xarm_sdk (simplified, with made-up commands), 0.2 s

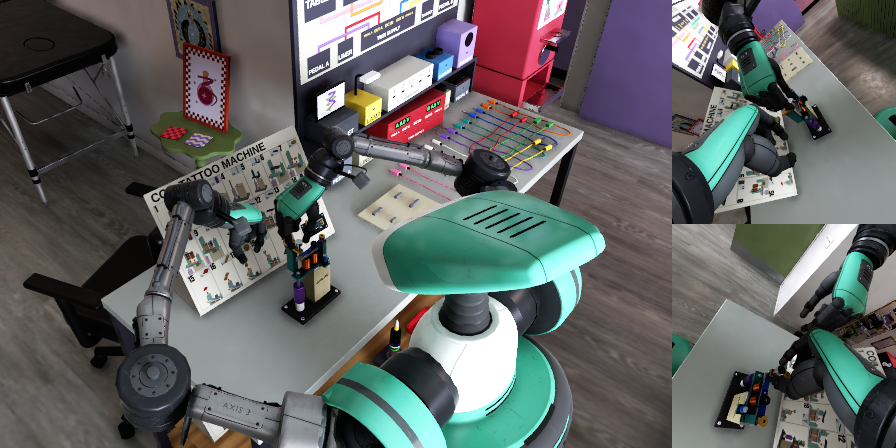R 464 -74 1112, 1 4 -100, 19 98 4, 10, tips 16 29 124, 15 64 126, 6 44 72, -10 41 64, -21 41 57. L 487 36 1141, 0 0 -100, -9 100 0, 12, tips 15 -28 124, 15 -66 126, 7 -43 74, -10 -41 66, -21 -39 59. Base. Camera -223 566 1950, 51 -56 -65, -74 -67 0
right.set_servo_cartesian([464.2, -74.3, 1111.6, 177.5, 0.3, 169.1])
right.set_gripper_position(84)
right.move_thumb(15.8, 29.4, 124.5)
right.move_index(15.3, 63.6, 125.9)
right.move_middle(6.5, 44.2, 71.6)
right.move_ring(-10.1, 40.9, 64.0)
right.move_little(-20.9, 40.5, 57.4)
left.set_servo_cartesian([487.5, 35.7, 1140.9, 180.0, -0.1, -175.1])
left.set_gripper_position(107)
left.move_thumb(15.5, -27.6, 124.3)
left.move_index(15.2, -66.1, 125.6)
left.move_middle(6.7, -43.2, 74.0)
left.move_ring(-10.1, -40.7, 66.3)
left.move_little(-21.2, -39.2, 59.4)
base.move(0.0, 0.0, 0.0)

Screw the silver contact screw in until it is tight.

right.set_gripper_position(62)
right.move_thumb(3.8, 32.4, 124.5)
right.move_index(25.3, 61.6, 125.9)
right.move_middle(6.5, 44.1, 70.7)
right.move_ring(-10.2, 40.9, 63.6)
right.move_little(-20.5, 40.6, 57.4)
left.set_servo_cartesian([487.4, 35.6, 1140.9, 180.0, -0.1, -175.1])
left.set_gripper_position(108)
left.move_thumb(15.4, -27.7, 124.3)
left.move_index(15.2, -65.8, 125.5)
left.move_middle(6.6, -43.3, 74.2)
left.move_ring(-10.1, -40.7, 66.5)
left.move_little(-20.9, -39.2, 59.4)
base.move(0.0, 0.1, 0.0)
